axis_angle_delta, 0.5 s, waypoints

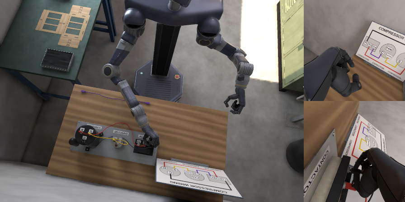R 728 -43 67, 89 -8 -44, 14 98 11, 0, tips 12 39 104, 18 61 109, 6 45 63, -10 43 55, -22 42 50. L 500 362 264, 51 -57 -64, -75 -67 0, 9, tips 17 -29 107, 18 -64 107, 7 -43 74, -10 -40 66, -21 -39 59. Base. Camera 869 -81 1360, -32 2 -95, -9 99 5

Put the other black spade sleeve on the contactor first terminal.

right position: 0.0 -0.1 -0.2; rotation: -0.46 0.89 -0.01 0.1; gripper: 0.3; thumb: 0.0 -0.4 0.0; index: 0.0 0.3 0.0; middle: 0.0 0.0 0.0; ring: 0.0 0.0 0.0; little: 0.0 0.0 0.0
left position: 0.2 0.0 -0.1; rotation: 0.44 0.89 0.10 0.1; gripper: 0.9; thumb: 0.0 0.0 0.0; index: 0.0 0.0 0.0; middle: 0.0 0.0 0.0; ring: 0.0 0.0 0.0; little: 0.1 0.0 0.0
base: 0.0 0.0 0.0
